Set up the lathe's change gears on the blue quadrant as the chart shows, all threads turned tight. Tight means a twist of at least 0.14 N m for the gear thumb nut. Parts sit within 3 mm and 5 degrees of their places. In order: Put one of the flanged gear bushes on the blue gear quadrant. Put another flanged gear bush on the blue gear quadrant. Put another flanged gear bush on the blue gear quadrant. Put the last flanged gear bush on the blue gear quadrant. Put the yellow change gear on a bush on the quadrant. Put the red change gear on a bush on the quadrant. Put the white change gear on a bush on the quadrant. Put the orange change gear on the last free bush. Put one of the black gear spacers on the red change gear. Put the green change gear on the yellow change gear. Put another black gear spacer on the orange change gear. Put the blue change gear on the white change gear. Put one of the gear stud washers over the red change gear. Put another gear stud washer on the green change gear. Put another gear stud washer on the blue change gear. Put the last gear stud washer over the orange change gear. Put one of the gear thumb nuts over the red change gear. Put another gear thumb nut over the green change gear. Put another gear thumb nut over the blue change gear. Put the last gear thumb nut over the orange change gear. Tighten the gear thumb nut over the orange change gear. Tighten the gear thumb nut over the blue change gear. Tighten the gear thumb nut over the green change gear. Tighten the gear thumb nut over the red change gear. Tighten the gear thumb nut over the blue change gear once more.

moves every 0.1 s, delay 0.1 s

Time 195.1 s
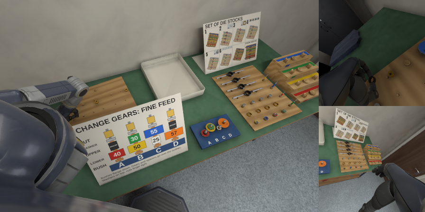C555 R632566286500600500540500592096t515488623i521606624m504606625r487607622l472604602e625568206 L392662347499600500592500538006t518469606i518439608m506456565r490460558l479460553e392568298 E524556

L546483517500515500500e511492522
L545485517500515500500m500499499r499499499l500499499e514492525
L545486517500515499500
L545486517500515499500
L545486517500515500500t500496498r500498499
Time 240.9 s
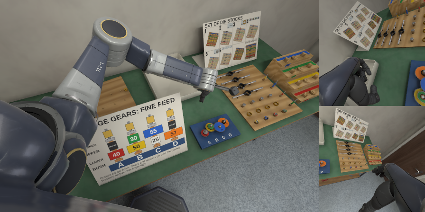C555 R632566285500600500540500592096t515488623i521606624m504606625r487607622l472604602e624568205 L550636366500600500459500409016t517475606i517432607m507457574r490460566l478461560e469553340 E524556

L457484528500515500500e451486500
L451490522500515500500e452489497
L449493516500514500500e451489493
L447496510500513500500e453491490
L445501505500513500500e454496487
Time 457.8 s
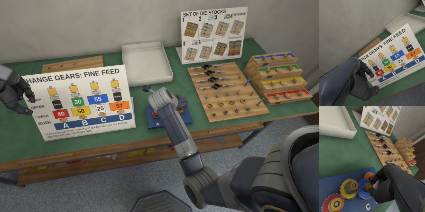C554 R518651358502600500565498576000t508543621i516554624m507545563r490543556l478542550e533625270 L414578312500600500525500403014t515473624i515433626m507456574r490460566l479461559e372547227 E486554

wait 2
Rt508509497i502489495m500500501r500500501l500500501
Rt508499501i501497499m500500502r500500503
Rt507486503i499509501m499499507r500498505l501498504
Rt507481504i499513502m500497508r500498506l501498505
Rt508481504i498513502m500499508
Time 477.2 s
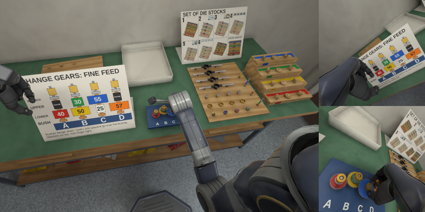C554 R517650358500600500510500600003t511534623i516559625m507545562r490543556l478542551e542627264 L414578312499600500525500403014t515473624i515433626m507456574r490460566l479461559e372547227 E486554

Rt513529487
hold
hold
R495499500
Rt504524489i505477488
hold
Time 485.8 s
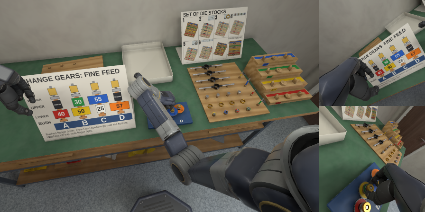C554 R506649361499600501593500536007t514530625i515560627m506545563r490543555l478541551e523618284 L414578312500600500525500403014t515473624i515433626m507456574r490460566l479461559e372547227 E486554

R500499499499544500500
R500499499499535500500
R500499499499520500500
R500499499499507501500
hold
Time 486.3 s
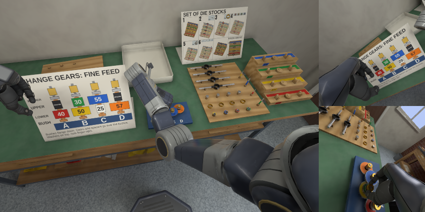C554 R506649361501600501597499475007t514531624i515560627m506545563r490543555l478541551e512605297 L414578312500600500525500403014t515473624i515433626m507456574r490460566l479461559e372547227 E486554

hold
Rt502509498i502488497
Rt501503499i501496499
Rt500499500i500501500
Rt500498500i500501499
Rt500496500i499502499
Rt500495500i499503499
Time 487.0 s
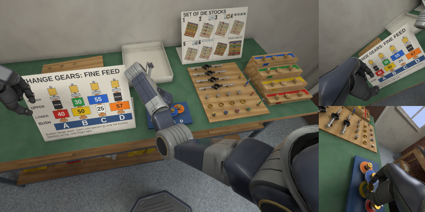C554 R506649361500600500597500475009t515530624i515563627m506545563r490543555l478541551e512604297 L414578312500600500525500403014t515473624i515433626m507456574r490460566l479461559e372547227 E486554

Rt500495500i499507499m500498503r500498504l500499503
Rt500499500i500505499m500497505
Ri500502499m500499507r500498507l501498506
Ri500499500r500500504l501499503
R501500499500498500500i500498500m500500504r500500502
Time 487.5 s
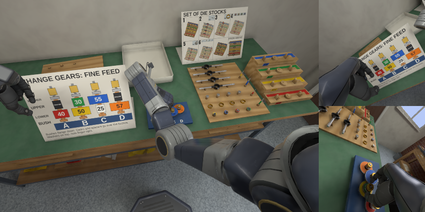C554 R506649361500600500597500475015t515525624i515569625m506542568r490541560l478540554e512604297 L414578312500600500525500403014t515473624i515433626m507456574r490460566l479461559e372547227 E486554

R501500499500486500500m500500502r500500502l500500502
R502500499500473500500m500500502l500500503
R502500499500461500500m500501502r500500502l500500502
R502499500500452501500r500500502l500500502
R501500499500448501500m500501502e529528468
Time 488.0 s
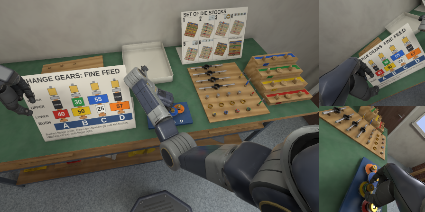C554 R506649361500600500599500512014t515526624i515568625m506543572r490541564l478539559e517612290 L414578312500600500525500403014t515473624i515433626m507456574r490460566l479461559e373547227 E486554

R501500499500448500500r500499501
R501500499500448500500
R501500500500448500500
R501500500501448500500
R502500499501448501500
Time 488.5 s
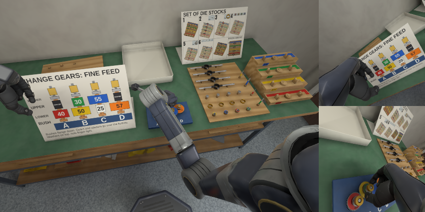C554 R506649361500600499545501589015t515526624i515568625m507543574r490540566l478539560e534624275 L414578312500600500525500403014t515473624i515433626m507456574r490460566l479461559e372547227 E486554

R502500499500449501500
R501499500500450501500
R501499500500450501500
R502500500500450501500
R501500500500449501500
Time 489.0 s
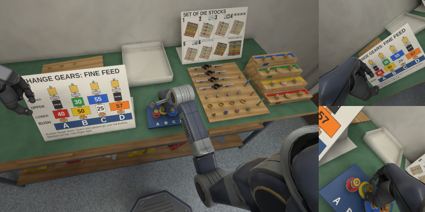C554 R506649361501600500453500588015t515526624i515568625m507543574r490540566l478539560e542626271 L414578312500600500525500403014t515473624i515433626m507456574r490460566l479461559e372547227 E486554

R501500500499448501500
R501499500499448501500
R501499499499447501500
R501499499499447501500
R501498499500448501500
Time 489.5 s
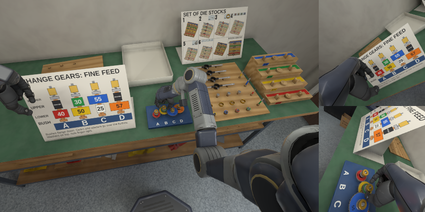C554 R506650361501600500401501510015t515526624i515568625m507543574r490540566l478539560e541620290 L414578312500600500525500403014t515473624i515433626m507456574r490460566l479461559e372547227 E486554

R501498499500448501500
R502499499500448500500
R502499499500448500500
R501499499500448500500
R501499499500454500500
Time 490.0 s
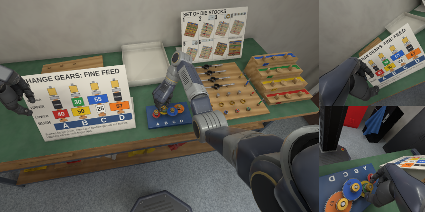C554 R506650361500600500437500422015t515526624i515568625m507543574r490540566l478539560e540603312 L414578312500600500525500403014t515473624i515433626m507456574r490460566l479461559e372547227 E486554

R501499498500463500500
R501499498500478500500
R501499499500492500500
R501499499
hold
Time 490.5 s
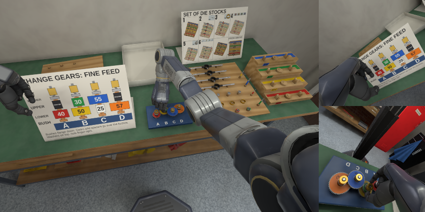C554 R506649361500600500488500401015t515526624i515568625m507543574r490540566l478539560e535592320 L414578311500600500525500403014t515473624i515433626m507456574r490460566l479461559e373547227 E486554

Rt500502500i500498500
Rt500505500i500495500
hold
Rt500504500i500495500
Rt500504500i501495500
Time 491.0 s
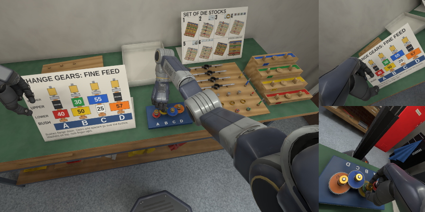C554 R506649361500600500488500401009t515530624i515564625m507543574r490540566l478539560e534592319 L414578312500600500525500403014t515473624i515433626m507456574r490460566l479461559e372547227 E486554

Rt500504500i500499500
Rt501503499i501495498l501500499
Rt501507498i501491497m500500497r500501498l501500498
R502499499500501501500t501510496i502487496r500500497l501500497
R501499499500511501500t501510497m500500497r500500497
R501499499500525500500t501510497m500500497r500500497l500500497
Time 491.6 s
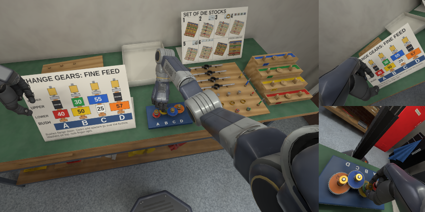C554 R506649361500600500485500401006t515532624i515562625m507544572r490540564l479539557e535593319 L414578312500600500525500403014t515473624i515433626m507456574r490460566l479461559e372547227 E486554

R501499499500538500500m500500497r500500497
R501499499500547500500t501511497m500500497r500500497l500500498
R501499499500551500500m500500497r500500497l501501498
R501500499500552500500
R501500499500552500500t502511497m500500497r500501498l500501498
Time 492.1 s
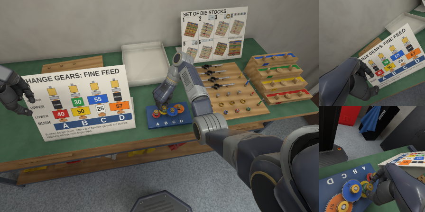C554 R506649361500600500419500442006t514532624i516561625m507544567r491540559l479540554e541607309 L414578311500600500525500403014t515473624i515433626m507456574r490460566l479461559e372547227 E486554

R501499499500552500500
R500500499500552500500t503511497m500500497r499501498l500501498
R500500499500552500500
R501500499500552499500
R501500499500552499500i501490497m500501499r500502499l500501499
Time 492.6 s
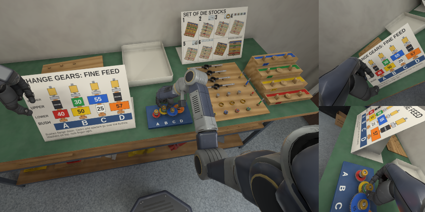C554 R506649361500600500407500536006t514531624i516561625m507544563r490541557l479541551e542622286 L414578312500600500525500403014t515473624i515433626m507456574r490460566l479461559e372547227 E486554

R500500499500551500500
R500500499500550500500
R500500499500550499500
R500500499500550499500
R500500499500550499500
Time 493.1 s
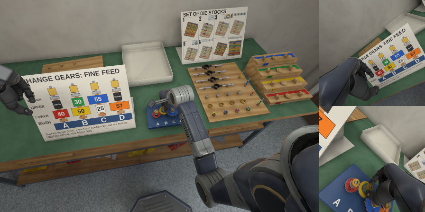C554 R506649361499600499476501597007t514532624i515561625m507545563r490543556l478542550e542626270 L414578312500600500525500403014t515473624i515433626m507456574r490460566l479461559e372547227 E486554

R500500499500551499500e480495512
R499500499500552499500
R499500500500553498500
R500500500499553498500
R500500500499553499500
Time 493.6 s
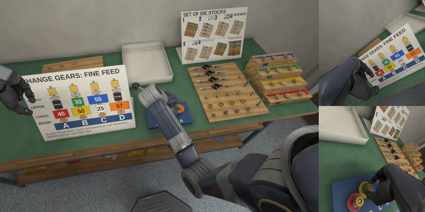C554 R506650361499600500567500575007t514531624i515561625m507545563r490543556l478542550e532623276 L414578312500600500525500403014t515473624i515433626m507456574r490460566l479461559e372547227 E486554

R500500500499552499500
R500499499499552499500t505512497
R500499499499547499500
R500499499499540499500
R500499499499526500500
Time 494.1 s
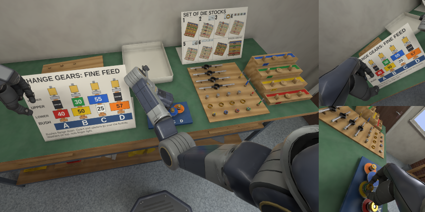C554 R506650361500600501600500491007t514532624i515561625m507545563r490543556l478542550e515610292 L414578312500600500525500403014t515473624i515433626m507456574r490460566l479461559e372547227 E486554

R500499500499511500500
hold
hold
Rt504511497
Rt502505499i501495499
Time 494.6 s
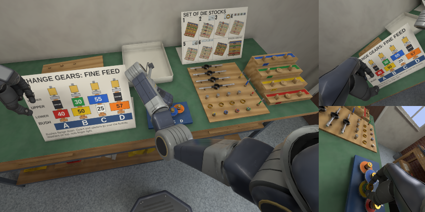C554 R506650361500600500597500474007t515532624i515562625m507545563r490543556l478542550e512604297 L414578312500600500525500403014t515473624i515433626m507456574r490460566l479461559e372547227 E486554

Rt500499500i500501500
Rt500498500i500502500
Rt500497500i500502500
Rt500496500i500503500
Rt500497500
Rm500500502r500499502l500499501
Ri500501500m500499506r500498504l500499503
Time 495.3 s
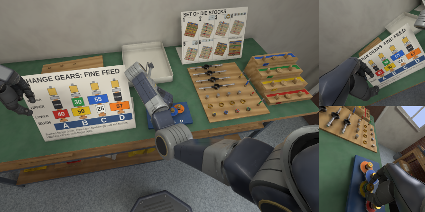C554 R506650361500600500597500475013t514527624i515566626m507545563r490543556l478542550e512604297 L414578312500600500525500403014t515473624i515433626m507456574r490460566l479461559e372547227 E486554

R501499499500491500500r500499503l501498506
R501500499500478500500m499500505r500499506l500499504
R502500499500465500500m499501504
R502500499500455501500t501500500r500499505l500500502
R501500499500450501500m500500502r500500502
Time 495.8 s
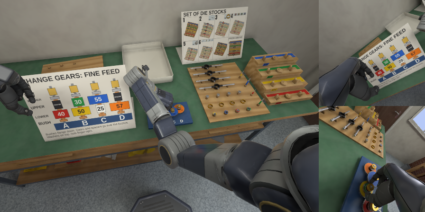C554 R506650361500600500600500505014t514527624i515567626m506544570r490541563l478540556e516610291 L414578312500600500525500403014t515473624i515433626m507456574r490460566l479461559e373547227 E486554

R501500499501448500500m500500502r500500502
R502500500501448500500l500500501
R501500500500448500500m500500502l500500501
R501500499500448500500
R501500499500447501500m500499501
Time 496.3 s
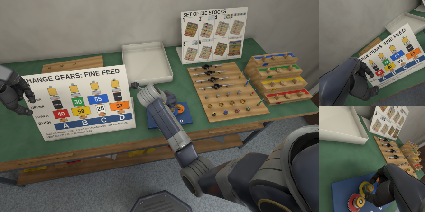C554 R506650361500600500552500585014t515527624i515567626m506544573r490540566l478540558e533623276 L414578312500600500525500403014t515473624i515433626m507456574r490460566l479461559e372547227 E486554

R502499499500448501500l501499501
R502499500500450501500
R501500500500451501500
R501500500500450501500
R501500500500450501500
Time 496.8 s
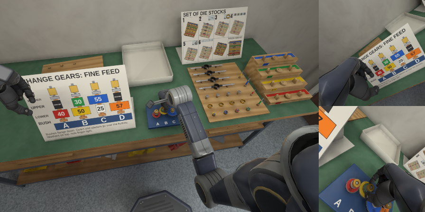C554 R506650361501600499460501591014t515527624i515567626m506543574r490540566l479539559e542626270 L414578312500600500525500403014t515473624i515433626m507456574r490460566l479461559e372547227 E486554

R502500500500449501500
R502499500500448501500
R501499500499447501500
R501499500499447501500
R501498499499447501500
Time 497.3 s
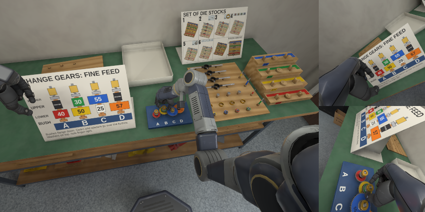C554 R505650361501600500402501518014t515527624i515567626m506543574r490540566l479539559e542621288 L414578312500600500525500403014t515473624i515433626m507456574r490460566l479461559e372547227 E486554

R501498499500448501500
R501499499500448500500
R501499499500448500500
R501499499500448500500
R501499498500451500500
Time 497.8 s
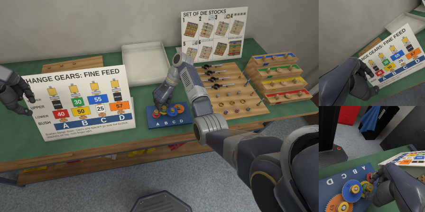C554 R506650361500600500431500428013t515527624i515567626m506543574r490540566l479539559e541605311 L414578312500600500525500403014t515473624i515433626m507456574r490460566l479461559e372547227 E486554

R502499498500459500500
R502498499500472501500
R501499499500487501500
R501499499500496500500
hold
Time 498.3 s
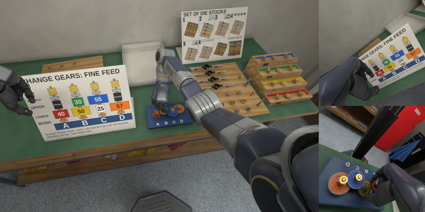C554 R506650361500600500487500401013t515527624i515567626m506543574r490540566l479539559e535593319 L414578311500600500525500403014t515473624i515433626m507456574r490460566l479461559e373547227 E486554

hold
hold
R501500498
hold
R501499498
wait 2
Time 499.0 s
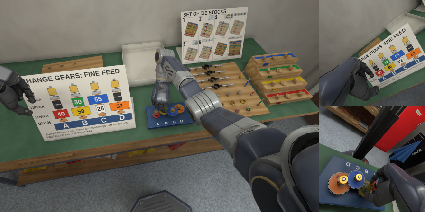C554 R506649361500600500488500401013t515527624i515567626m506543574r490540566l479539559e535593319 L414578312500600500525500403014t515473624i515433626m507456574r490460566l479461559e372547227 E486554

Rt500503500i500496500
Rt500504500i500495500
Rt500504500i500494500
Rt500504500i500494500
Rt500501500i500498499
Rt500505499i501494498m500500499r500500499
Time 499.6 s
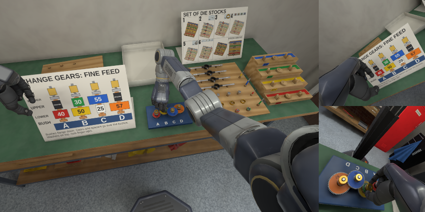C554 R506649361500600500488500401008t515530625i515562626m506543574r490540566l479539559e535593319 L414578312500600500525500403014t515473624i515433626m507456574r490460566l479461559e372547227 E486554

Rt501509497i502490496m500500497r500500497l500500497
Rt501510497
R502499499500502500500t501510497i502489497m500500497r500500497
R502499499500513500500t501510497m500500497r500500497l501501498
R502499499500526500500m500500497r500500497l501501498
R502499499500539500500t502511497i501488496m500500497r500500497l501501498
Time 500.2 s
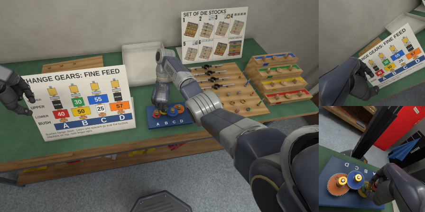C554 R506650361500600500480500402006t515531624i516561626m506544570r490540562l479540556e536594319 L414578312500600500525500403014t515473624i515433626m507456574r490460566l479461559e373547227 E486554

R501499499500548500500m500500497r500500497l500500498
R501499499500551500500m500500497l500500498e508535467
R501500499500552500500m500500497r500501498l500500498
R501500499500552500500
R501499499500552500500t503511497i502489497m500501498r499501499l500501499
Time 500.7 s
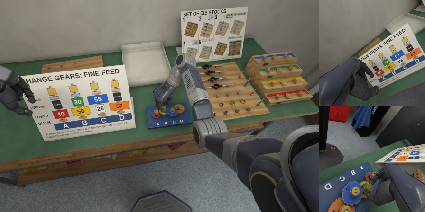C554 R506650361500600500412500452006t514531624i516560625m506544565r491540558l479540552e541611304 L414578311500600500525500403014t515473624i515433626m507456574r490460566l479461559e372547227 E486554

R501500499500552499500
R501500499500552499500r499501499
R501500498500552500500
R501500498500552500500
R501500498500551499500t504511497r500501499l500501499
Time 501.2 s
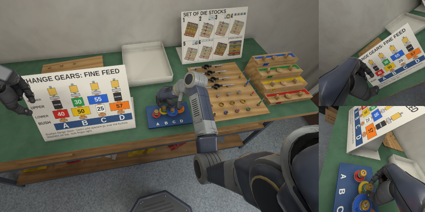C554 R506649361500600500412500547007t514531624i516561626m506545563r490542557l478541551e542623280 L414578312500600500525500403014t515473624i515433626m507456574r490460566l479461559e372547227 E486554

R500501498500550499500
R500501498501550499500
R499500498500549499500
R499500499500550499500
R499501499500551499500
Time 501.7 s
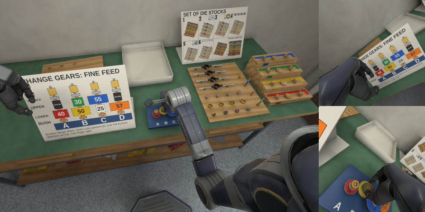C554 R506649361499600500487500599006t515532624i516561626m506545563r490543556l478542551e542626269 L414578312500600500525500403014t515473624i515433626m507456574r490460566l479461559e372547227 E486554

R499500499500552499500
R499500499499552499500
R499500500499552498500
R499500500499553498500
R499500499499553499500
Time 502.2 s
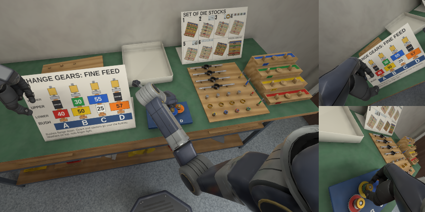C554 R507650361499600500575501566007t515531624i516560626m506545563r490543556l478542551e529621280 L414578312500600500525500403014t515473624i515433626m507456574r490460566l479461559e372547227 E486554

R499500499499552499500
R499499499499546499500
R499499499499538499500
R499499499499524500500
R500499500500509500500
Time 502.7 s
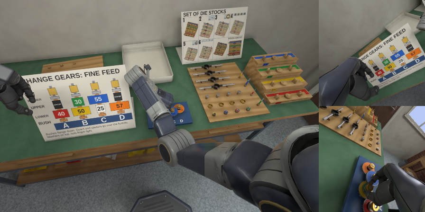C554 R506650361500600500599500483007t514531624i516560626m506545563r490543556l478542551e513607295 L414578312500600500525500403014t515473624i515433626m507456574r490460566l479461559e372547227 E486554

R500499500
hold
Rt504510498i501490497
Rt501505499i500495499
Rt500499500i501500500
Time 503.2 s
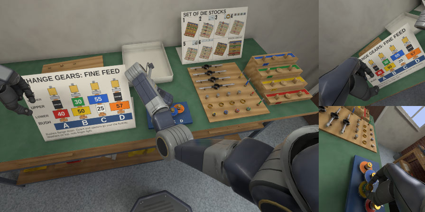C554 R506650361500600501597500475007t515531624i516561626m506545563r490543556l478542551e512605297 L414578312500600500525500403014t515473624i515433626m507456574r490460566l479461559e372547227 E486554

Rt500498500i500501500
Rt500497500i500502500
Rt500496500i499503500
Rt500498500i500503499
hold
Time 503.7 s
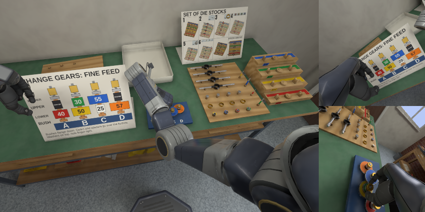C554 R506650361500600500597500475012t514528624i516564626m506545563r490543556l478542551e512605297 L414578312500600500525500403014t515473624i515433626m507456574r490460566l479461559e372547227 E486554

Ri500503500m500500502r500500503l500498503
Rt501500500m500500506r500499504l500499503
Ri500501500r500498507l501498505
R501500499500491500500m500500503r500500504l500499503
R501500499500477500500m500500502r500500503l501498503
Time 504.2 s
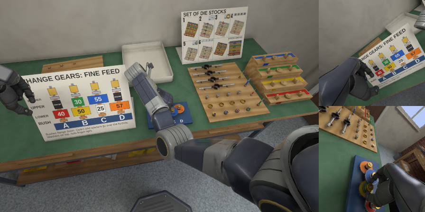C554 R506650361500600500597500475014t515527624i516568626m506544568r490541560l478541554e512605297 L414578312500600500525500403014t515473624i515433626m507456574r490460566l479461559e372547227 E486554

R502500499500464501500m500500502r500500502l501499503
R502500499500454501500m500500502r500500502
R502500499500449500500m500500502r500500502
R501499499500448500500m500500502l500500501
R501500500500448500500m500500502r500499501l500500501
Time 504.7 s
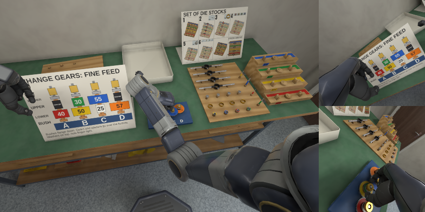C554 R506650361500600500590500543014t515527624i516568626m507544571r490541565l479539558e523617284 L414578312500600500525500403014t515473624i515433626m507456574r490460566l479461559e372547227 E486554

R501500500500448500500m500500502
R501500499500448500500
R501500499500448501500
R501500499500448501500m500499501
R502499500501449501500
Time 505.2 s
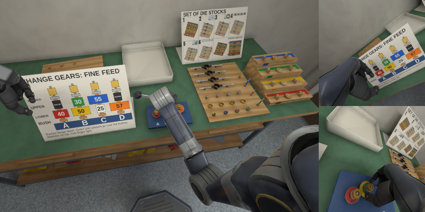C554 R506650361500600499514501599014t515527624i516568626m507544573r490540566l479539559e540625271 L414578312500600500525500403014t515473624i515433626m507456574r490460566l479461559e372547227 E486554

R501500500500450501500
R501500500500451501500
R501500500500450501500
R501500500499448501500e494491534
R501499500499448501500
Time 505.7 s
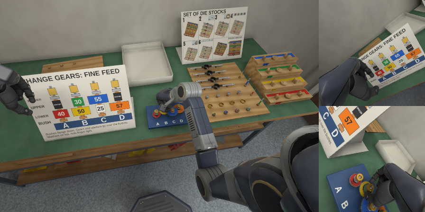C554 R506650361501600500427501569014t515527624i516568626m507543574r490540566l479539559e543625275 L414578312500600500525500403014t515473624i515433626m507456574r490460566l479461559e372547227 E486554

R501498500500448501500
R502499499500447501500
R501499499499447501500
R501499499499448500500
R501498499500448500500
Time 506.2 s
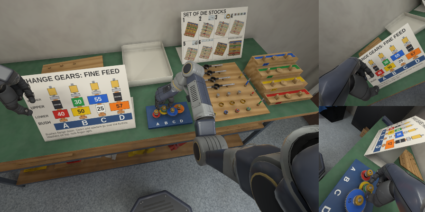C554 R505650361500600500403500477014t515527624i516568626m507543574r490540566l479539559e541615298 L414578312500600500525500403014t515473624i515433626m507456574r490460566l479461559e372547227 E486554

R502499498500447500500i499500500
R501499498500448500500
R501499499500453501500
R501499499500460501500
R501499499500473500500
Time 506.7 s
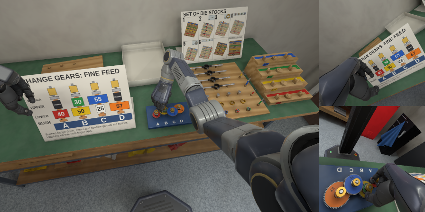C554 R506650361500600500463500407014t515527624i515567625m507543574r490540566l479539559e537598316 L414578311500600500525500403014t515473624i515433626m507456574r490460566l479461559e372547227 E486554

R501499499500488500500
R501499499500497500500
hold
hold
Rt500504500i501494500
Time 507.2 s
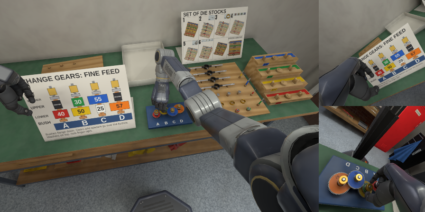C554 R506650361500600500488500401014t515527624i515567625m507543574r490540566l479539559e534593319 L414578311500600500525500403014t515473624i515433626m507456574r490460566l479461559e372547227 E486554

hold
Rt500504500i501494500
Rt500504500i501494500
Rt500502500i500496499
Rt501507498i501491497m500500498r500500498l500501498
Rt501513496i502487495m500500497r500500497l501500497
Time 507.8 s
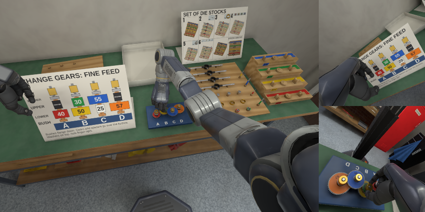C554 R506649361500600500487500401007t515530625i515562626m507543574r490540566l479539559e534593319 L414578312500600500525500403014t515473624i515433626m507456574r490460566l479461559e372547227 E486554

R502500499i502487495m500500497r500500497l501501497
R502500499500507500500t501515496i502485495m500500497r500500497l501501497
R502499499500520500500m500500497r500500497
R501499499500534500500t503515495i503484494m500500497r500500497l500500498
R501500499500546500500m500500497r500500497l500500498
